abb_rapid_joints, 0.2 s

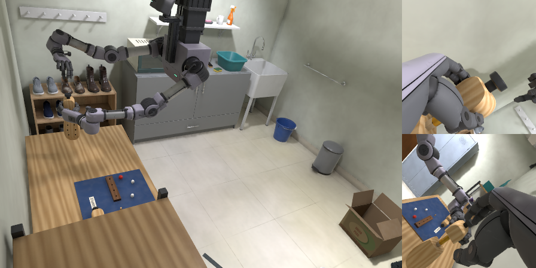R joints 73 11 41 74 -111 -86, 664 -179 472, 11 48 -87, -23 86 45, 54, tips 15 12 125, 24 81 126, 5 81 126, -11 40 66, -27 38 60. L joints 48 -4 45 88 -63 5, 691 -28 377, -22 -97 6, -98 22 0, 50, tips 15 -15 124, 24 -81 126, 5 -80 125, -12 -43 56, -28 -40 51. Torso joints 626. Base. Camera 962 1447 1200, -54 -64 -54, -82 55 18
T_ROB_R: MoveAbsJ [72.5,10.9,41.1,74.1,-110.6,-85.7], vmax, fine, tool0;
T_ROB_R: g_MoveTo 54.0;
T_ROB_R: Set_thumb [15.0,12.4,124.5];
T_ROB_R: Set_index [23.6,81.3,125.5];
T_ROB_R: Set_middle [5.0,81.4,125.5];
T_ROB_R: Set_ring [-11.3,40.3,66.1];
T_ROB_R: Set_little [-27.1,37.8,59.6];
T_ROB_L: MoveAbsJ [48.4,-3.7,45.5,88.4,-62.7,5.2], vmax, fine, tool0;
T_ROB_L: g_MoveTo 50.1;
T_ROB_L: Set_thumb [15.0,-15.3,124.2];
T_ROB_L: Set_index [23.6,-81.0,125.5];
T_ROB_L: Set_middle [5.0,-79.8,125.4];
T_ROB_L: Set_ring [-11.8,-43.2,56.0];
T_ROB_L: Set_little [-27.8,-40.4,51.0];
Set_torso [625.9];
Set_base [0.0,0.0,0.0];

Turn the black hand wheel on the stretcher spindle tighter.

T_ROB_R: MoveAbsJ [72.9,10.9,40.4,73.9,-110.5,-86.0], vmax, fine, tool0;
T_ROB_R: Set_thumb [15.1,12.4,124.5];
T_ROB_R: Set_index [24.0,80.8,125.6];
T_ROB_R: Set_ring [-11.4,40.3,65.9];
T_ROB_R: Set_little [-27.1,37.8,59.7];
T_ROB_L: MoveAbsJ [48.7,-3.7,45.1,88.5,-62.7,5.1], vmax, fine, tool0;
T_ROB_L: g_MoveTo 35.2;
T_ROB_L: Set_thumb [19.5,-50.3,114.2];
T_ROB_L: Set_index [22.6,-63.1,122.6];
T_ROB_L: Set_middle [4.0,-61.8,120.3];
T_ROB_L: Set_ring [-11.7,-43.3,56.0];
T_ROB_L: Set_little [-27.6,-40.5,51.0];
Set_base [-3.0,-3.6,-0.4];
